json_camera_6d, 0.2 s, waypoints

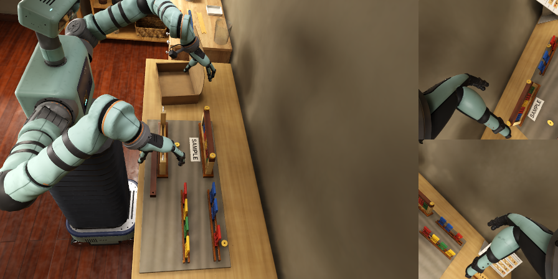R -124 53 722, -14 61 78, 99 2 17, 81, tips 13 -10 103, 20 89 104, 5 90 105. L -42 -247 1066, -22 46 86, -96 -27 -10, 81, tips 13 10 103, 20 -89 104, 5 -90 105. Base. Camera 2058, 14 -61 -78
{"right": {"position": [-0.124, 0.053, 0.722], "rotation": [-0.090, -0.796, 0.599, 0.986, 0.016, 0.169], "gripper": 0.081, "thumb": [0.013, -0.010, 0.103], "index": [0.020, 0.089, 0.104], "middle": [0.005, 0.090, 0.105]}, "left": {"position": [-0.042, -0.247, 1.066], "rotation": [-0.191, 0.845, -0.500, -0.957, -0.275, -0.098], "gripper": 0.081, "thumb": [0.013, 0.010, 0.103], "index": [0.020, -0.089, 0.104], "middle": [0.005, -0.090, 0.105]}, "base": [0.000, 0.000, 0.000]}

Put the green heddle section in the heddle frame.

{"right": {"position": [-0.124, 0.053, 0.722], "rotation": [-0.091, -0.795, 0.600, 0.985, 0.017, 0.171], "gripper": 0.081, "thumb": [0.013, -0.010, 0.103], "index": [0.020, 0.089, 0.104], "middle": [0.005, 0.090, 0.105]}, "left": {"position": [-0.065, -0.154, 1.152], "rotation": [-0.488, 0.737, -0.468, -0.845, -0.533, 0.042], "gripper": 0.081, "thumb": [0.013, 0.010, 0.103], "index": [0.019, -0.089, 0.104], "middle": [0.005, -0.090, 0.105]}, "base": [0.001, 0.000, 0.000]}
